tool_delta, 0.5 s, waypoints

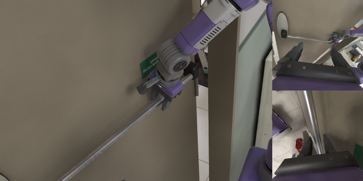R -35 802 837, -24 94 24, -66 -34 67, 38. L -145 600 366, -24 32 92, 89 -31 33, 94. Camera 1868, -9 66 74, 99 14 0

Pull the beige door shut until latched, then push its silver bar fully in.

R500500511500501501462 L500500500
